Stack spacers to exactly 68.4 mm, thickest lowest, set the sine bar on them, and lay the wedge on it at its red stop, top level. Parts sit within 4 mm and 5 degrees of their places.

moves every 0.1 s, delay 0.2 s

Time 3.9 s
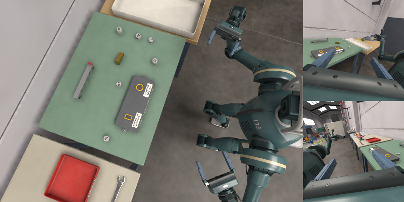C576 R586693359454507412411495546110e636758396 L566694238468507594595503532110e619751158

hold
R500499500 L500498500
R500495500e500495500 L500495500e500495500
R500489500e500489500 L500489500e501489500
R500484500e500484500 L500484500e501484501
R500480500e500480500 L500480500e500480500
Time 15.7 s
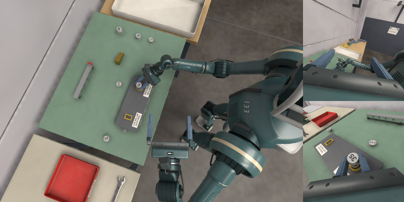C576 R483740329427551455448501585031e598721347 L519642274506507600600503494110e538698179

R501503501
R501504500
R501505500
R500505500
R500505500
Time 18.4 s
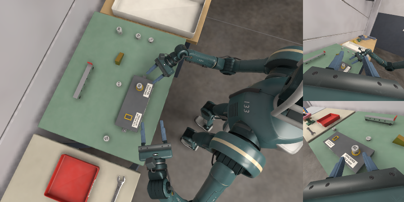C576 R504729339426551456449501586054e614729356 L503663271489515598599502511058e548707179

R545479522500501500500e531503515 L469539493493485498500
R545479522500501500500e531500516 L470539492493485497500
R545479522500502499500e531499516 L471538492493486497500
R545479522e530497515 L470538492494486497500
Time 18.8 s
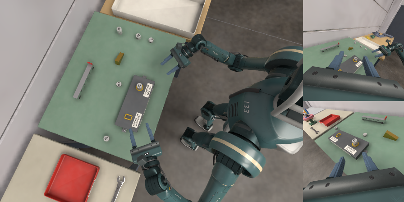C576 R524720348425552459452500588054e628731362 L489680269468525591595502532058e554707177

R545479522500501499500e531496514 L470539492494485496500
R545479523500502500500e531494514 L471539492494485496500
R545479523500502500500e531493513 L472538492494485496500
R545479522500501499500e530491512 L471538492495485496500
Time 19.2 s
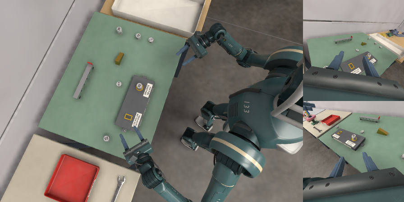C576 R544711358425553461454500589054e641730368 L476697266451535580586501552058e555706175

R545478522500501499500e530490510 L471538492495485495500
R545478522500502500500e529490508 L471539492495485495500
R545479523500502500500e528490507 L472539491495486495500
R545479523e526490506 L472539491496486494500
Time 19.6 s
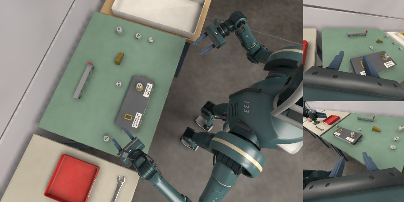C576 R563702367424554463457500590054e655727373 L463714263438545564572500569058e551707177

R545479522500501500500e525488505 L472539492496486494500e489521524
R544479522e533483506 L473539493497488495500
R538482519499501500500e529483506 L477536495498492497500
R531485516e524485504 L481530496499495499500
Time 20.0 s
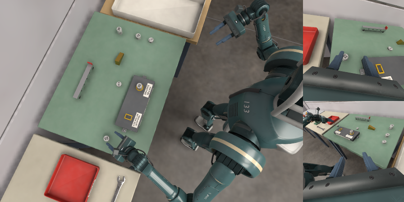C576 R583694376423555466459500591054e667722375 L450731259430554547556500583058e546714186

R523488512500500500500e521486502 L487523499499498499500
R516492508e514489502 L492516501
R508496504 L496508501
hold
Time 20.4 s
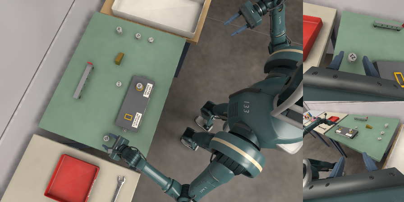C576 R597687383423555467460500592054e678716377 L442744258428557540549500587058e543719193

hold
hold
hold
L498504502
L495508504501499501500
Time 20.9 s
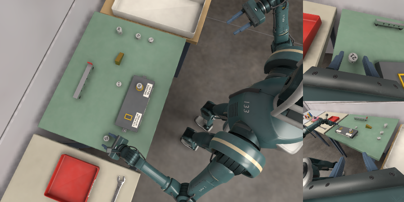C576 R599686384423555467460500592054e680715377 L441746258429557540549500587058e542719194

L493513505
L493516504500500500487
L495512503
L497508502
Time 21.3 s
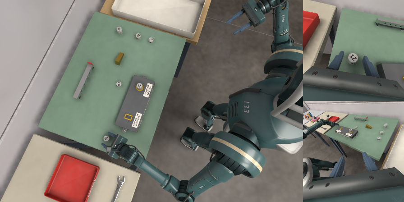C576 R599686384423555467460500592054e680715377 L438750260428556540548500588058e542721196

hold
hold
L500500500
L500500500500500500476
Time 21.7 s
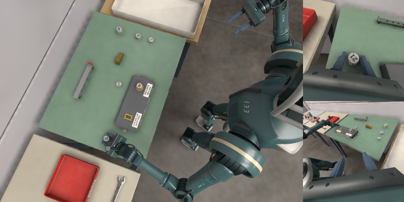C576 R599686384423555467460500592054e679715377 L437753261428557540548500587045e541722198

hold
hold
hold
hold
hold
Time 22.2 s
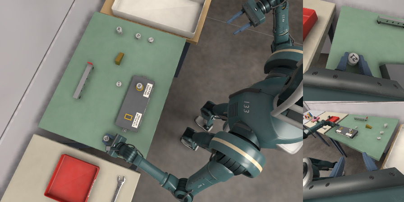C576 R599686384423555466460500592054e679715377 L437753261428557540549500587031e541722198

L500497500
L500492500
L501484503
L504476508
L510474518500502500500
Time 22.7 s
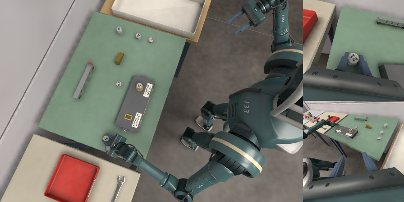C576 R599686384423555466460500592054e679715377 L437751261428557540548500587031e541721198

L518477530500507500500
L523483538500512500500
L523487539501515500500
L523491539501517500500
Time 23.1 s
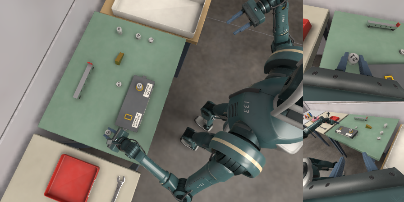C576 R599686384423555466460500592054e679715377 L443741270431557545554500584031e540721198

L524493539500518500500
L524493539500518500500
L525493539501518500500
L524493538501518500500
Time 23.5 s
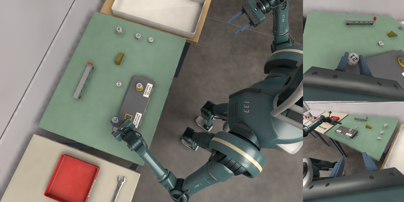C576 R599686384423555467460500592054e679715377 L454737287444557561574500568031e536719198

L524493538500518500500
L525493538500518500500
L525493537501518500500
L525493537501518500500
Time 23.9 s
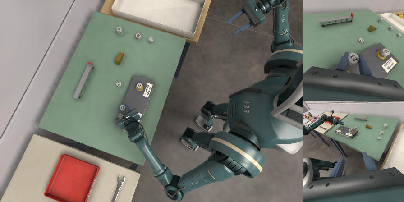C576 R599686384423555467460500592054e679715377 L465734303462557573589500546031e530716202

L525493537500518500500
L525494536500518500500
L525494536500517499500
L522497534500513499500
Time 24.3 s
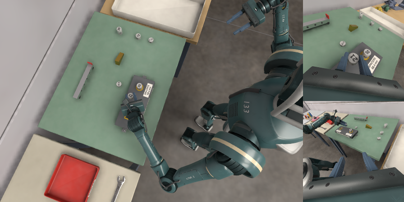C576 R599686384423555467460500592054e679715377 L476732319484557581598500520031e524716210

L519500530500509500500
L515504522501505500500
L508508511
L503508504
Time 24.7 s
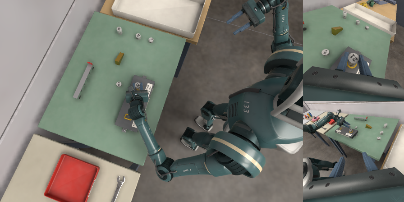C576 R599686384423555467460500592054e679715377 L485731333499557582600500502031e520717222

hold
L500501500
hold
hold
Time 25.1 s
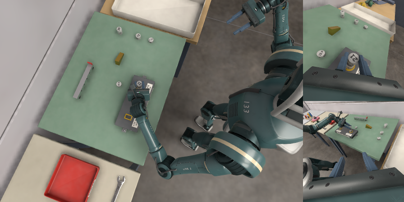C576 R599686384423555467460500592054e679715377 L487734335499556583600499502031e521719224

L499501499
L498503498499500501500
L498504498
L499504499
L500504499
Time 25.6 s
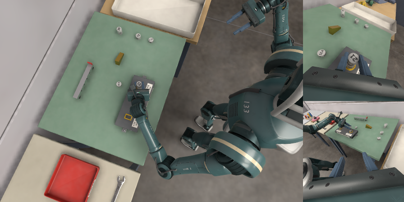C576 R599686384423555466460500592054e679715377 L486735335499557582600500502031e521719224

L500504500
L500504500500500501500
L500503500
L500502500500500500523
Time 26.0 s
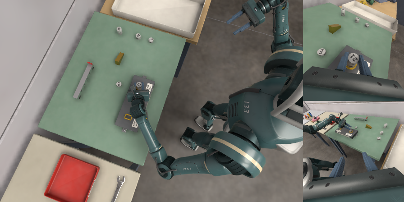C576 R599686384423555466460500592054e679715377 L486736334498557582600500502031e522719224

hold
hold
hold
hold
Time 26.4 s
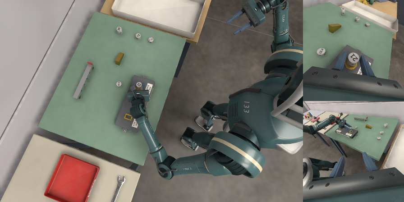C576 R599686384423555467460500592054e680715377 L486737334498557582600501502045e522719224

hold
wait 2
L500494498
L501488495
L500481492
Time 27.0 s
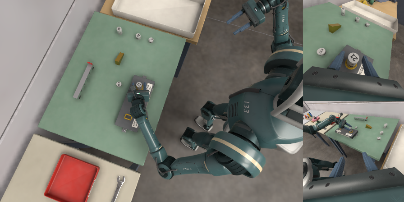C576 R599686384423555466460500592054e679715377 L486737334498557582600501502054e522719224

L500475490
L500468489
L501465489
L501468491
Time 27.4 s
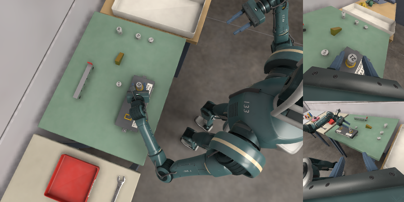C576 R599686384423555466460500592054e679715377 L486728331498557582600501502054e520717221

L500473493
L500480495
L500486497
L500493498
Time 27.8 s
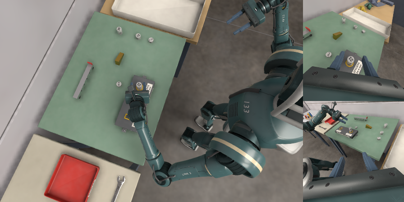C576 R599686384423555466460500592054e679715377 L486715327498557582600501502054e517712218

hold
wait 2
B501501499
B507506495
B515513489
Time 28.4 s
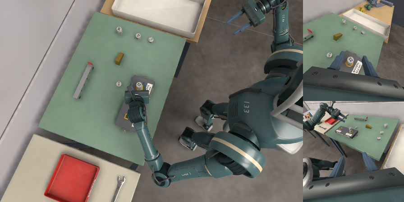C576 R599686384423555466460500592054e679715377 L486712326498557582600501502054e516710217

B523520484
R498500500 B529525480
B534529476
B537531473
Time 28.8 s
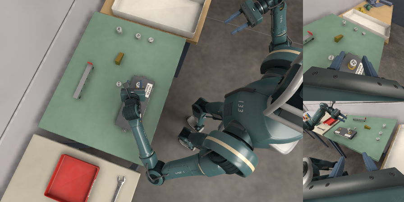C576 R595686384422555469463500593054e675715375 L481712330500557582600501499054e507710220

B539533472
B538533472
B536531474
B533528476
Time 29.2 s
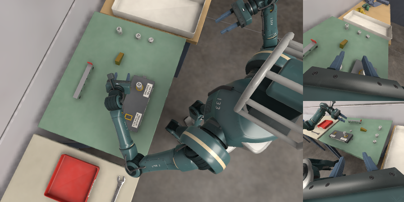C576 R583686386420555475470500595054e662715370 L465712340507557582600501491054e482710229

B528524480
B522518484
B514512490
B506505495
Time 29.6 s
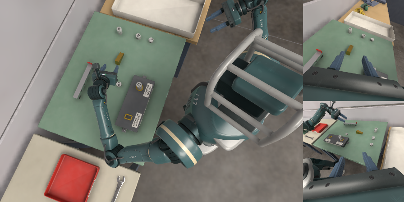C576 R571686388419555481477500597054e650715366 L450713351513557581599500484054e460710239

hold
hold
hold
hold
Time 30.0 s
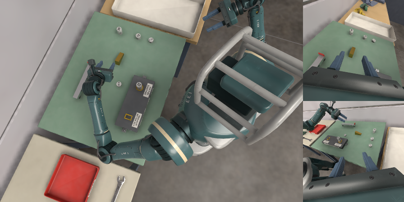C576 R569686389418555482479500598054e647715366 L447712355515557581598501482054e454710242

hold
hold
L501506497500500500504
L502512493499501500500
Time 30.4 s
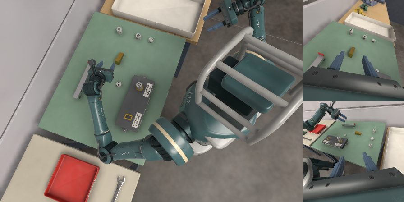C576 R569686389418555482479500598054e647715366 L447712354515557581598501482054e454710242

L504518489499503500500
L505524485498506501500
L506532482497507501500
L507536480496508501500
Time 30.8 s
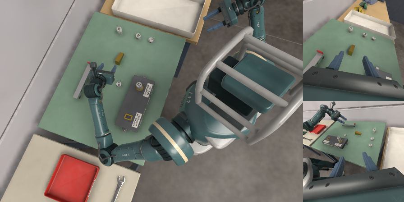C576 R569686389418555482479500598054e647715366 L448717352516558580598500480058e456711239

L508538479495509501500
L507537480496509501500
L506534484497507501500
L505528489498505501500
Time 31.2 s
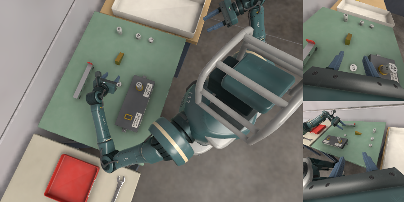C576 R569686389418555482479500598054e647715366 L451732343524563574595501468058e458712231

L504521496
L503514501499501500500
L501507502
hold
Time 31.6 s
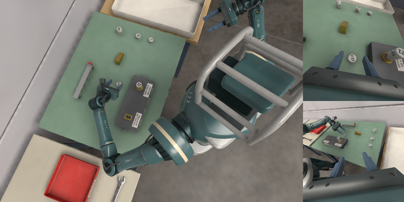C576 R569686389418555482479500598054e647715366 L453744339529565570592501461058e461714228

L500500500
hold
L500501500
L501505501
L502509503
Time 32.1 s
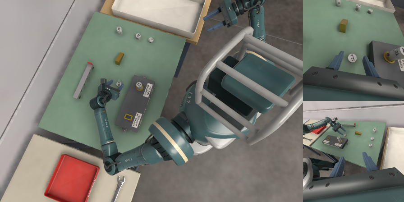C576 R569686389418555482479500598054e647715366 L454746339529565570592500461058e461714229

L502513505
L502516506500500500487
L502513506
L501508503
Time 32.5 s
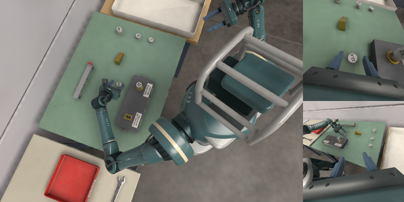C576 R569686389418555482479500598054e647715366 L454751341530566570592500461057e462716230

L501503501
hold
L500500500
L500500500500500500476
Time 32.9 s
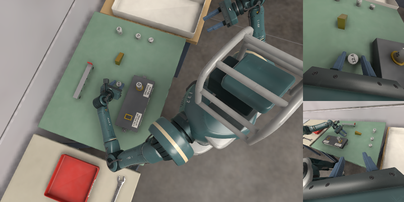C576 R569686389418555482479500598054e647715366 L455754342530565570592500461045e463717232

hold
hold
hold
hold
hold
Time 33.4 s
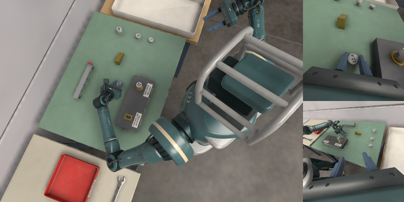C576 R569686389418555482479500598054e647715366 L455754342530565570592500461032e463717232

L500499500
L500494500
L499488500
L500478500
L502470500e495494498
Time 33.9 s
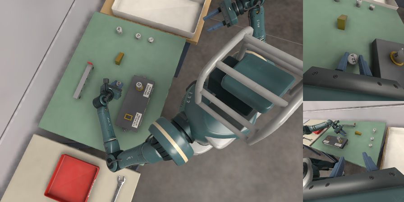C576 R569686389418555482479500598054e647715366 L455752342530565570592500461031e463717232

L508462499500501500500
L517458497500503500500
L530462493500507500500
L541471491501509499500
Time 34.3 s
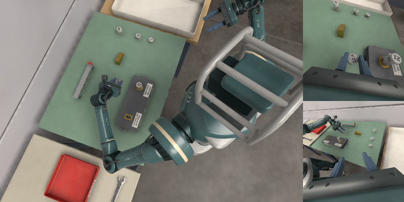C576 R569686389418555482479500598054e647715366 L457738341530566569592501460031e460714231

L547480490501510499500
L549488489500510500500
L543496491500508500500
L533501493500505499500
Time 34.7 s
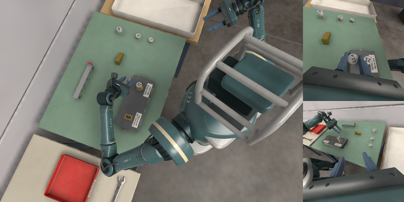C576 R569686389418555482479500598054e647715366 L475727337539565565586501448031e458711229

L519506496500503499500
L508509498
L502507499
hold
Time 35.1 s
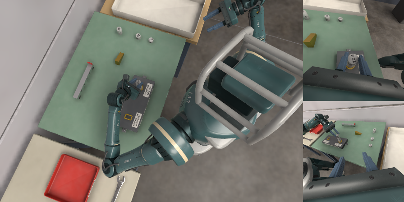C576 R569686389418555482479500598054e647715366 L487728334543565562582500442031e460712227

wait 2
L500501501
L500503501
L500504500
L500505500
